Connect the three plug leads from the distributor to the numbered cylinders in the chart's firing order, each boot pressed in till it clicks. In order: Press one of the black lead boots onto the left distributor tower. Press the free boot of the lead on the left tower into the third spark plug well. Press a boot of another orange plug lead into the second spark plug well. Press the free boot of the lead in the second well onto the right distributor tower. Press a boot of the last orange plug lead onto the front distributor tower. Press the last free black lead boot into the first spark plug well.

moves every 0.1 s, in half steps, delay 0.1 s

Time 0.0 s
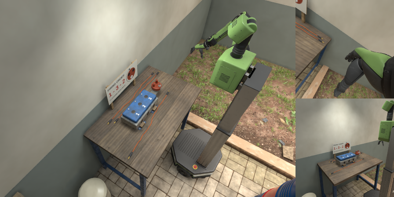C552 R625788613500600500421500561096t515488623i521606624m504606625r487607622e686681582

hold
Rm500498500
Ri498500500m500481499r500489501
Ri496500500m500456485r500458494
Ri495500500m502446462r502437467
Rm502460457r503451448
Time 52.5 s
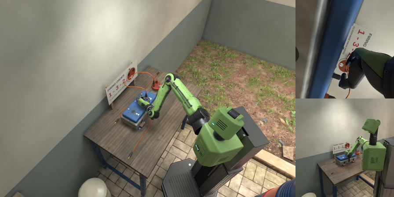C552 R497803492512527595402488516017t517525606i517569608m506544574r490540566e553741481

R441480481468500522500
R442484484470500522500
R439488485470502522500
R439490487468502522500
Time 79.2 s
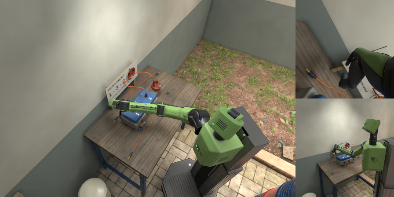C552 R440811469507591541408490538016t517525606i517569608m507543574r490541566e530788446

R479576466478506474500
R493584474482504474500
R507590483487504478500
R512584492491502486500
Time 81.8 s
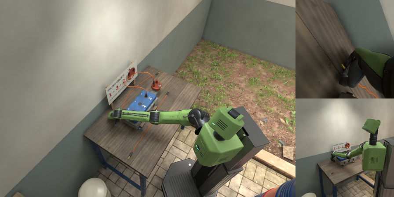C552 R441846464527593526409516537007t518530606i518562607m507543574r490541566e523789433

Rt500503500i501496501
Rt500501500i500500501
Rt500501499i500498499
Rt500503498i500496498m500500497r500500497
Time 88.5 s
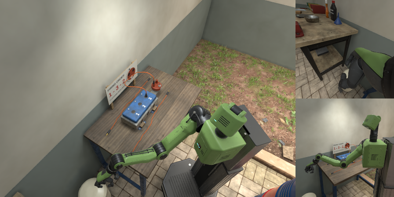C552 R444807321510592461401508494017t517524607i517569608m506544574r490540566e528783369

R501476498e502468501
hold
hold
R500502500
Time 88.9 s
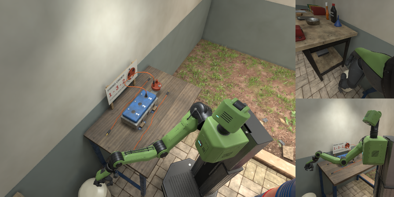C552 R444802320510592461401508494017t517524607i517569608m506544574r490540566e528779369

hold
hold
B497500503
B488500515
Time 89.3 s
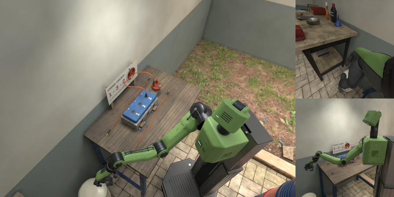C552 R444803320510592461401508493017t517524607i517569608m506544574r490540566e529779369

B475499531
R507494498 B462498548
B453498559
R504494500 B446497566
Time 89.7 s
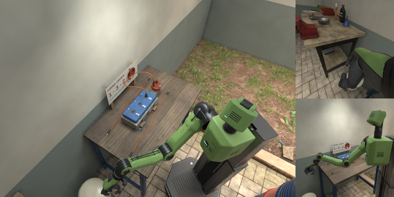C552 R465802304515592463402508481017t517524607i517569608m506544574r490540566e543779363

B443496571
R500500500500498500500 B444496571
B448497564
R500500500500500500500 B455498554
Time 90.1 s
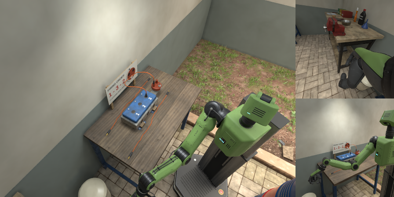C552 R503802284522592467408508461017t517524607i517569608m506544574r490540566e566778357

B464498543
R495502502 B477499529
B489499511
R494504500 B492500493
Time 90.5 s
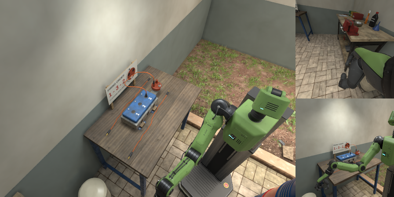C552 R521802278525592469412508453017t517524607i517569608m506544574r490540566e578779357

B483500476
R500500504 B470501460
B458502446
R507490509 B449503435
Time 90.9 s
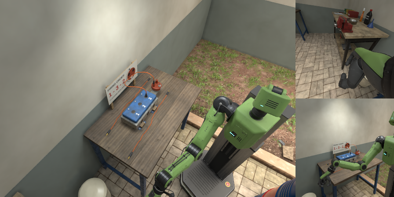C552 R518803300522592467408508462017t517524607i517569608m506544574r490540566e583779372

B445503429
R500500500500502500500 B444503428
R499502497 B446503430
B451503437
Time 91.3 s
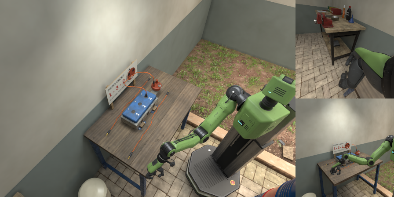C552 R522802343514592463402508482017t517524607i517569608m506544574r490540566e600779401

B459502448
B470501463
R496504494 B484501479
B498500491
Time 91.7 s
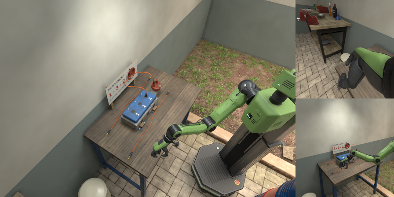C552 R529802368509592461400508494017t517524607i517569608m506544574r490540566e613779416

R496506494500498500500 B510500496
R495504496 B520500491
B530500483
B539500476
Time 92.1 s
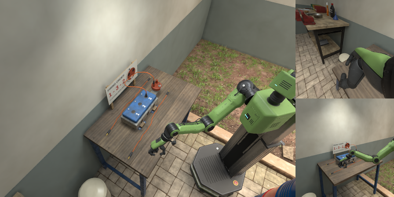C552 R520802370508592461400507497017t517524607i517569608m506544574r490540566e606779416

R497502503 B548499471
R496504500501500498500 B556499465
B562498462
R497502501 B566498459
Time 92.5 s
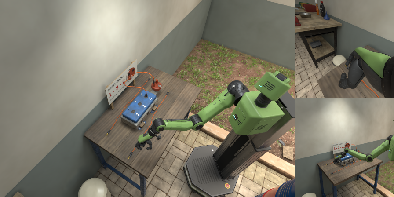C552 R495802382505592461401508506017t517524607i517569608m506544574r490540566e584779419

B568498457
B570497456
R500500500 B570497456
B568498459
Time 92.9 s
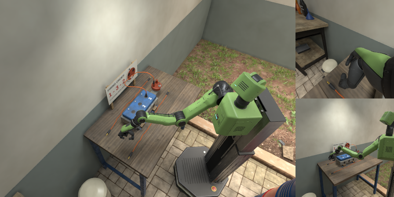C552 R464802402500592461402508519017t517524607i517569608m506544574r490540566e558779428

B564498462
B559498462
B553498466
B544499473
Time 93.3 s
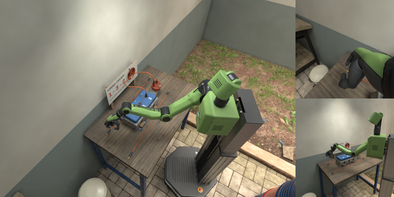C552 R439803422496592461405508530017t517524607i517569608m506544574r490540566e535779437

B535499479
R503496497 B526499484
R503496497 B516500491
hold
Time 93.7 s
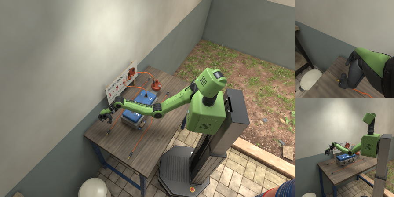C552 R428803432494592461406508534017t517524607i517569608m506544574r490540566e525779442

hold
hold
hold
hold
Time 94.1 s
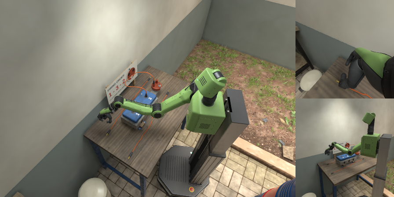C552 R429802431494592461406508534017t517524607i517569608m506544574r490540566e525779442

hold
hold
hold
R502522505500502500500
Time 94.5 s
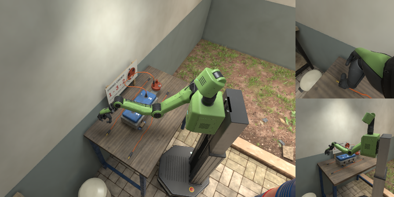C552 R429802431494592461406508534017t517524607i517569608m506544574r490540566e525779442

R504546512
R507566516502504501500
R507576516502504501500
R506586513500504500500
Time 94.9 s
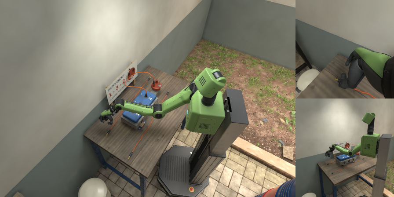C552 R430815434493592462407508536017t517524607i517569608m506544574r490540566e529783443

R503588508500504500500
R501584498
R497576492
R497562490
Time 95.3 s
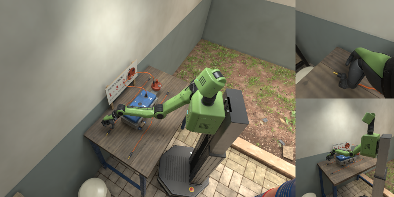C552 R430832434492592462408508538017t517524607i517569608m506544574r490540566e530784444

R498546493
R500526496
hold
hold
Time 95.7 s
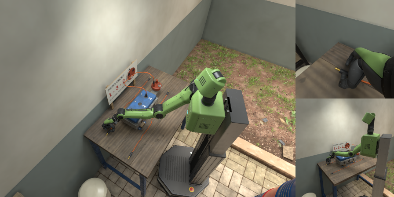C552 R430839433492592462408508538017t517524607i517569608m506544574r490540566e529784444

R500500500
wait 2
R500504506500502500500
R498512510498504499500
R500520506
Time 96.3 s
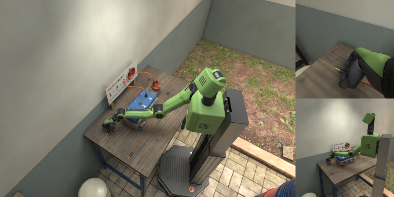C552 R430840434492592462408508539017t517524607i517569608m506544574r490540566e529783444

R498522499
R499524497
R497522497499500502500
R499520497
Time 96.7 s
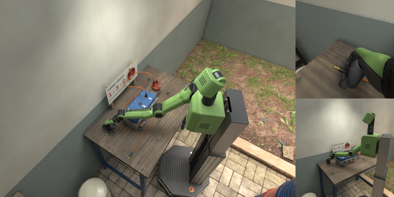C552 R429844434492592462409508540017t517524607i517569608m506544574r490540566e528782445

R499512497
R501506498500500500500
hold
hold
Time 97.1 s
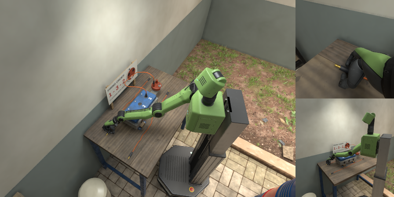C552 R429846433491592461409507540017t517524607i517569607m506544574r490540566e527781445

Rt500505500i500496500
Ri500495500
hold
Rt500502500i500495501
Ri500496501
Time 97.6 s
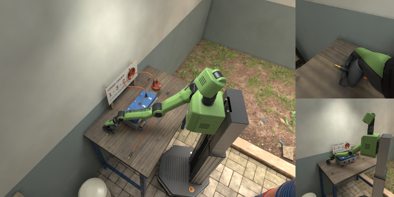C552 R429847433491592462409508540010t517529607i518565607m506544574r490540566e527781445

Rt500502500i500495501
Rt501503500i501495500
Rt501504500i501495500
Rt500499499i500499499
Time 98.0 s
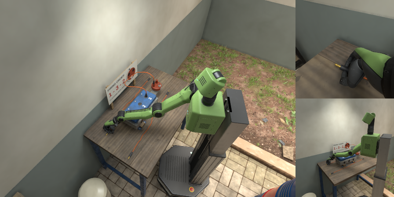C552 R429846433491592462409508540005t517531607i518560608m506544574r490540566e527781445

Rt501508495i502492495m500500499r500500499
Rt502518489i503484489m500500497r500500497
Rt502521489i503482489m500500497
Rt502515492i502486492m500500497r500500497
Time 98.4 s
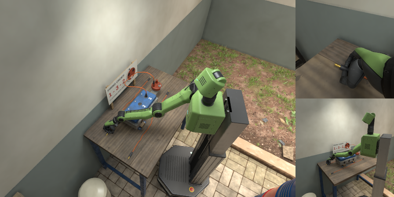C552 R429847433491592461409508540002t518534605i520558606m506544572r490540564e527781445

Rt502514493m500500497r500500497
Rt502512494i502487493m500500497
Rt501508497i502491496m500500497r500500497
Rt501508496m500500497
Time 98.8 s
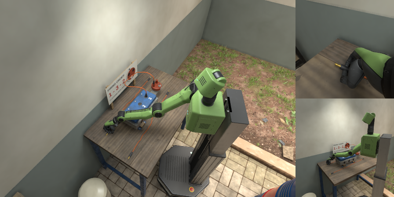C552 R429847433491592461409508540002t518534605i519558607m506544568r490540560e527781445

Rm500500497r500501497
Rm500500497
R498500499
Ri501490495m500501498r500501499
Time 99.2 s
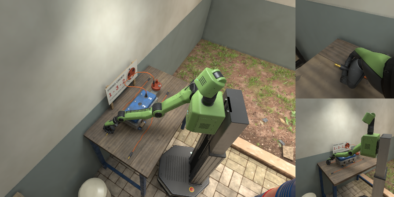C552 R429847433491592461409508540002t518534606i519558607m506544564r490541557e527781445

hold
hold
R500474500503496499500r500501499
R501446503504494500500
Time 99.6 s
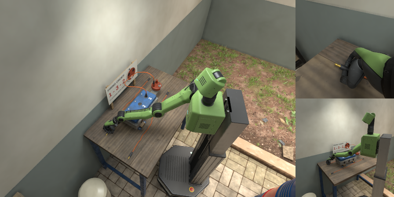C552 R429846433492592462408508539003t518534606i519558607m506545563r490542556e527781445

R506424513507492503500t501509495i502489494
R516416526510490506500
R521408539515488510500t501512493i502487492
R529410546518488514500t501514492i502485490
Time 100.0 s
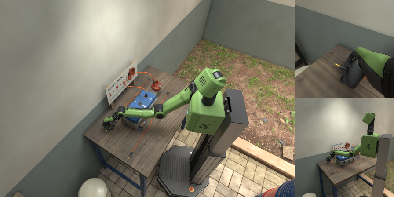C552 R431830437491594467406502534003t518534606i520558608m506545563r490543556e533787445

R535414553521490517500t502516491i502483489
R543418555522490520500t503518490i502481487
R548424558526490521500t504520488i504479486
R554434560531490521500
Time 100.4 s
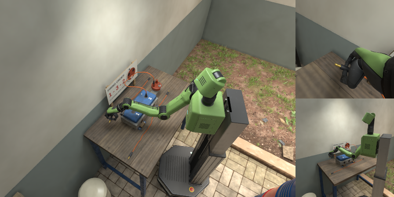C552 R439812449480596481404485526002t518534605i519558607m506545563r490543556e542794448

R556452559532490517500t503520488
R558468559533490513500
R558482555536490512500
R557490551537488510500
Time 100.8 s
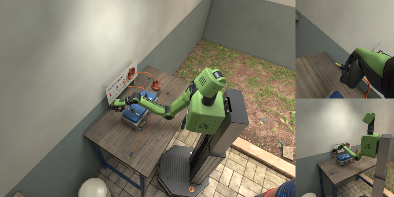C552 R450802462469595502406469513001t518535605i518558607m506545563r490543556e553801454

R557498546538488508500
R554500543536488508500
R550500537536488508500t502516491i504482488
R545494533535488509500t501512494i503486492m500501498r500501499
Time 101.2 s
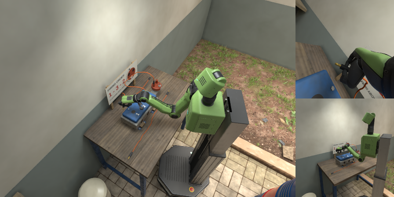C552 R462801472462589524408462495001t518535605i518558607m506545563r490543556e566805459

R541488527534488511500t500507497i502490495
R538484524534488511500m500500499
R535484520535488509500i502490494m500500501
R534486518535486509500
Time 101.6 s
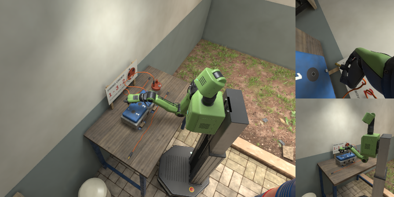C552 R470798478453578541412459477003t518534606i518558608m506545561r490544555e578807465

R533486515535486509500
R531486514536486508500
R530486512536486508500
R530488512535486505500
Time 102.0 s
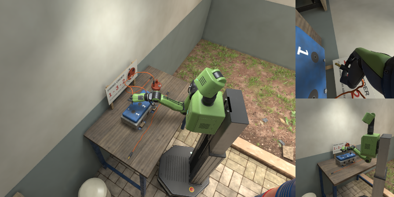C552 R477795481444562555418462457003t518534606i518558607m506546562r490544555e589807469

R529490509535486505500r500499501
R527492508535486505500
R527494508535486503500
R526494506535486503500
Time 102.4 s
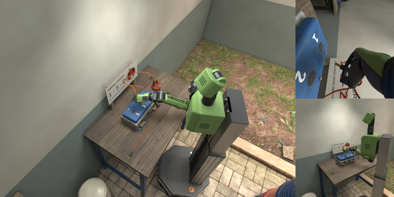C552 R483792483436545562424473441003t518534606i518558607m506546562r490543555e599805475

R523498502535486503500
R523504502536486501500
R521512502536486501500
R519524501532486502500
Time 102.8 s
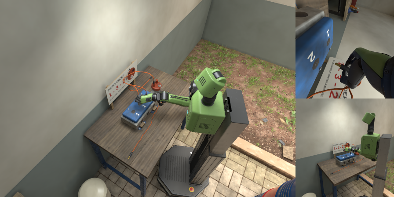C552 R488791484429527565431489428003t518534606i518558607m506546562r490543556e608801480

R511540500519492501500
R504548500
R500534500
hold
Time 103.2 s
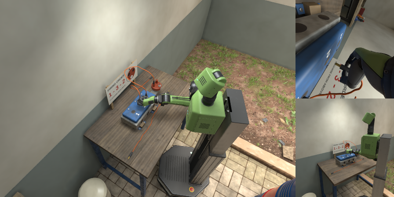C552 R490799484425519564435498424003t518534606i518558607m506546562r490543556e612801478

R500502500
hold
hold
hold
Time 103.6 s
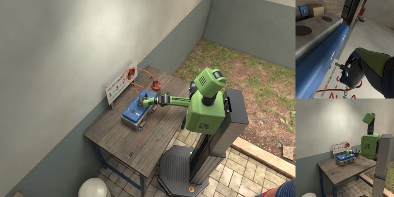C552 R490800484425519564435497424003t518534606i518558607m506546562r490543556e613801478

hold
hold
hold
hold
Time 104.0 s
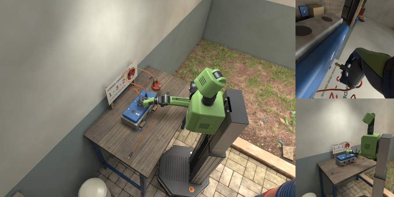C552 R490800484425519564435497424003t518534606i518558607m506546562r490543556e613801478

hold
hold
hold
hold
hold
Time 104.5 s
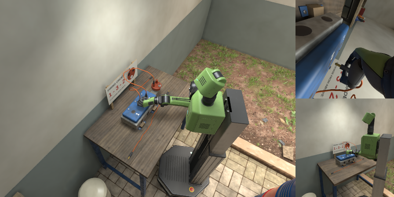C552 R490800484425519564435497424003t518534606i518558607m506546562r490543556e613801478

hold
hold
R499506502504500500500
R497514503507500498500
R497518501
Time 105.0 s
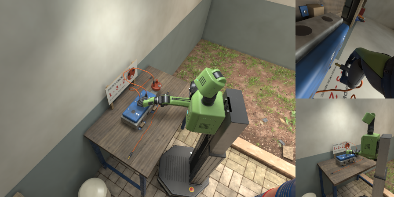C552 R490801484425518564435499424003t518534606i518558607m506546562r490543556e612801477

R498516499
R500516500
R500516500
R500518500500500500500
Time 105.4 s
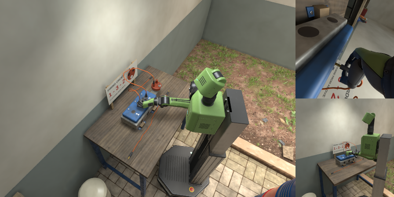C552 R489804485426517565434500424003t518534606i518558607m506546562r490543556e613802475

R500520500
R501522503t501509495i502489494
R500522504t502512494i503487492
R500518506t502514492i503485490
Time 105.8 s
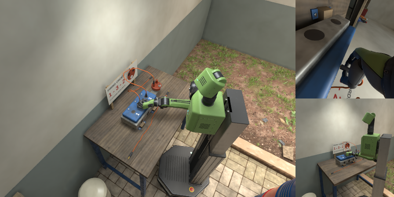C552 R489807485425517564435500424003t517534606i518558607m506546562r490543556e613802474

R500518506t503516491i504483489
R500518506t504518490i504481487
R502520505t504520488i504479485
R505520504
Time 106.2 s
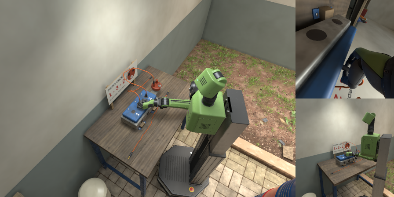C552 R489808485425517564435499424002t516535605i518558607m506546562r490543556e613802475

R507518503t505519489
hold
R505512504501500498500
hold
